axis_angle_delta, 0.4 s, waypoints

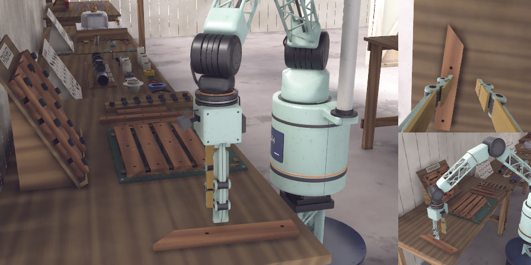R 570 743 61, 0 0 -100, -4 -100 0, 62. Base. Camera 857 1799 613, -22 -92 -33, -97 23 -1

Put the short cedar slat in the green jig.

position: -1.6 4.1 -0.5; rotation: 0.06 -0.14 -0.99 1.5
base: 0.0 0.0 0.0
